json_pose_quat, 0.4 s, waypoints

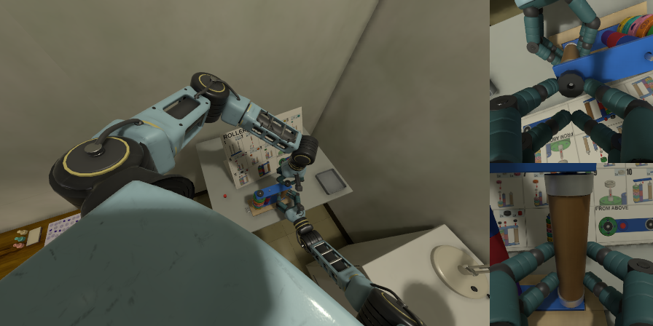R 435 84 71, 50 85 -14, 86 -50 0, 25, tips 19 -22 130, 19 20 130, -19 19 130, -19 -19 130. L 451 101 181, 7 6 -100, -65 76 0, 22, tips 19 19 130, 19 -19 131, -19 -7 128, -19 8 127. Base. Head 39 58. Camera 107 44 787, 41 34 -85, 63 -77 0
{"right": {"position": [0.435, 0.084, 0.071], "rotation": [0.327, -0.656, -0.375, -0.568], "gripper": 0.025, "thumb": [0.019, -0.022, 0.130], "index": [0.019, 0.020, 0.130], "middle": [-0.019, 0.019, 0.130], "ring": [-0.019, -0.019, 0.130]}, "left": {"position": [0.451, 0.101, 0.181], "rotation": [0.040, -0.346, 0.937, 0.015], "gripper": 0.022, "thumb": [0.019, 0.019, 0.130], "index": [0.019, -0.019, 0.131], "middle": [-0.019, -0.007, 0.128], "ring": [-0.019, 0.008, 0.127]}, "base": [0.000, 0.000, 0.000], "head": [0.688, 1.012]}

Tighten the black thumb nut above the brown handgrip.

{"right": {"position": [0.436, 0.085, 0.071], "rotation": [0.327, -0.655, -0.375, -0.568], "gripper": 0.010, "thumb": [0.019, -0.005, 0.125], "index": [0.021, -0.008, 0.116], "middle": [-0.017, -0.006, 0.119], "ring": [-0.017, 0.009, 0.116]}, "left": {"position": [0.454, 0.084, 0.181], "rotation": [0.042, 0.170, 0.984, -0.007], "gripper": 0.008, "thumb": [0.019, 0.016, 0.131], "index": [0.019, -0.013, 0.130], "middle": [-0.019, -0.013, 0.130], "ring": [-0.019, 0.014, 0.130]}, "head": [0.685, 1.012]}
